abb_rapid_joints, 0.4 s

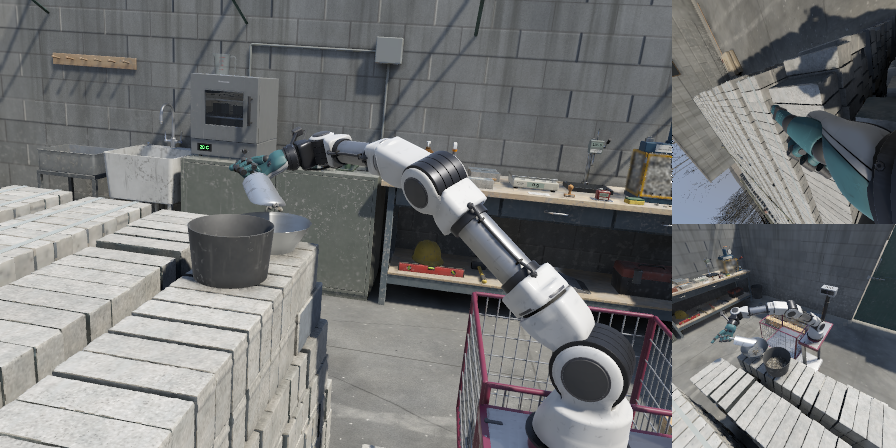R joints 113 47 -29 50 94 70 72, -36 -894 1282, 59 -75 31, -10 -44 -89, 0, tips 70 93 80, 22 41 62, 6 39 53, -12 41 47. Camera 1179 -399 1481, -95 -17 -26, -20 98 7
MoveAbsJ [113.1,47.1,-28.6,50.4,94.2,69.9,71.9], vmax, fine, tool0;
g_MoveTo 0.0;
Set_thumb [69.5,92.7,79.5];
Set_index [22.1,41.3,62.4];
Set_middle [5.6,39.4,53.4];
Set_ring [-12.0,40.8,46.9];

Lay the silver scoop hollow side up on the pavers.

MoveAbsJ [109.7,39.1,-27.9,56.4,96.3,65.7,46.3], vmax, fine, tool0;
Set_thumb [64.0,95.9,79.3];
Set_index [22.2,42.9,59.5];
Set_middle [5.4,42.6,53.8];
Set_ring [-12.4,43.0,46.8];
